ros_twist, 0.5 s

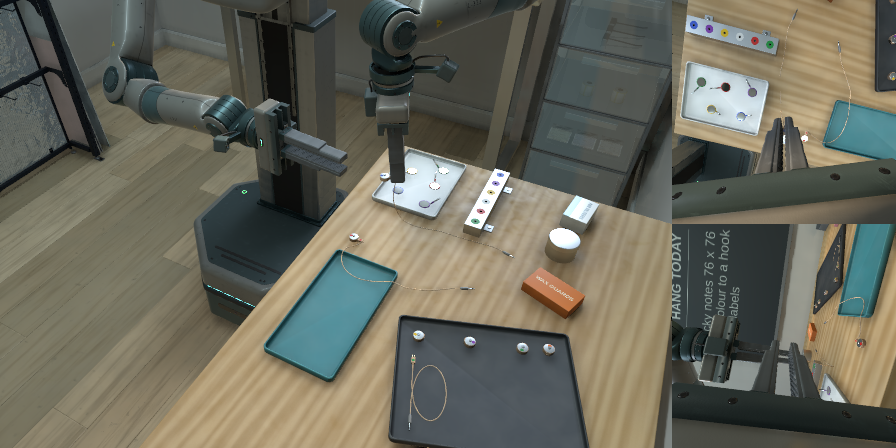R 427 455 144, 10 100 0, 0 0 -100, 16. L 385 549 128, -4 10 -99, 93 38 1, 5. Camera 1120 831 721, -65 -36 -67, -48 88 0

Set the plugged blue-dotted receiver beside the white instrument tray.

right_twist: {linear: {x: 0.240, y: 0.024, z: -0.001}, angular: {x: -0.01, y: 0.00, z: -0.31}}
right_gripper: {position: 0.016}
left_twist: {linear: {x: 0.022, y: -0.025, z: -0.111}, angular: {x: 0.00, y: 0.01, z: -0.59}}
left_gripper: {position: 0.000}
